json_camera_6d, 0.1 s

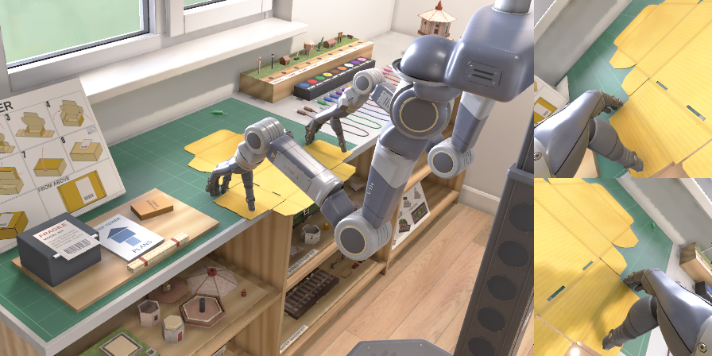R 174 -99 1770, 1 88 47, -87 -22 45, 96, tips 15 -10 124, 21 105 124, 4 104 125, -13 104 122, -28 102 104. L -77 49 1488, -1 89 45, 70 33 -64, 96, tips 15 10 124, 21 -103 125, 4 -105 125, -13 -104 122, -28 -103 103. Base. Camera 1572, 6 -86 -50
{"right": {"position": [0.174, -0.099, 1.770], "rotation": [-0.500, 0.411, -0.763, -0.866, -0.223, 0.447], "gripper": 0.096, "thumb": [0.015, -0.010, 0.124], "index": [0.021, 0.105, 0.124], "middle": [0.004, 0.104, 0.125], "ring": [-0.013, 0.104, 0.122], "little": [-0.028, 0.102, 0.104]}, "left": {"position": [-0.077, 0.049, 1.488], "rotation": [0.719, -0.306, 0.625, 0.695, 0.334, -0.636], "gripper": 0.096, "thumb": [0.015, 0.010, 0.124], "index": [0.021, -0.103, 0.125], "middle": [0.004, -0.105, 0.125], "ring": [-0.013, -0.104, 0.122], "little": [-0.028, -0.103, 0.103]}, "base": [0.000, 0.000, 0.000]}

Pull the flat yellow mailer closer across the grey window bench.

{"right": {"position": [0.186, -0.087, 1.766], "rotation": [-0.498, 0.406, -0.766, -0.866, -0.183, 0.466], "gripper": 0.084, "thumb": [0.015, -0.010, 0.124], "index": [0.021, 0.103, 0.125], "middle": [0.004, 0.092, 0.127], "ring": [-0.013, 0.105, 0.122], "little": [-0.028, 0.103, 0.103]}, "left": {"position": [-0.065, 0.059, 1.484], "rotation": [0.720, -0.309, 0.621, 0.694, 0.302, -0.654], "gripper": 0.084, "thumb": [0.015, 0.010, 0.124], "index": [0.021, -0.102, 0.125], "middle": [0.004, -0.096, 0.127], "ring": [-0.013, -0.104, 0.122], "little": [-0.028, -0.103, 0.103]}, "base": [0.000, 0.000, 0.000]}
